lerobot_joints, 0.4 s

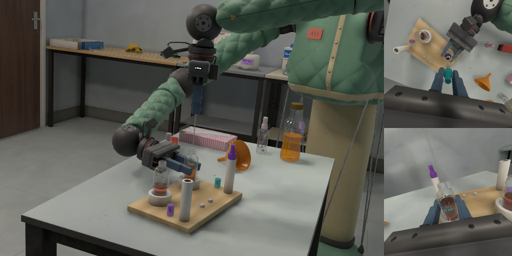R joints 56 16 -63 51 139 -73 83, 918 57 69, -24 96 -14, 97 24 -1, 35. L joints 101 22 -113 78 104 -74 -2, 918 55 227, 0 0 -100, -81 -59 0, 20. Torso joints 655. Base. Camera 1727 757 449, -73 -64 -25, -67 73 9
{"right_j1.pos": 56.2, "right_j2.pos": 16.2, "right_j3.pos": -63.1, "right_j4.pos": 51.4, "right_j5.pos": 139.2, "right_j6.pos": -72.9, "right_j7.pos": 83.2, "right_grip.pos": 32, "left_j1.pos": 101.3, "left_j2.pos": 21.9, "left_j3.pos": -113.0, "left_j4.pos": 77.8, "left_j5.pos": 104.3, "left_j6.pos": -73.8, "left_j7.pos": -2.0, "left_grip.pos": 19, "t1.pos": 655.5, "forward.pos": 0.0, "left.pos": 0.0, "turn_left.pos": 0.0}

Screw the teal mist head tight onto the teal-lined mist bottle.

{"right_j1.pos": 56.1, "right_j2.pos": 16.2, "right_j3.pos": -63.1, "right_j4.pos": 51.3, "right_j5.pos": 139.2, "right_j6.pos": -72.9, "right_j7.pos": 83.2, "right_grip.pos": 29, "left_j1.pos": 100.1, "left_j2.pos": 21.3, "left_j3.pos": -114.2, "left_j4.pos": 77.5, "left_j5.pos": 103.7, "left_j6.pos": -72.0, "left_j7.pos": -1.9, "left_grip.pos": 13, "t1.pos": 655.1, "forward.pos": 0.0, "left.pos": 0.0, "turn_left.pos": 0.0}
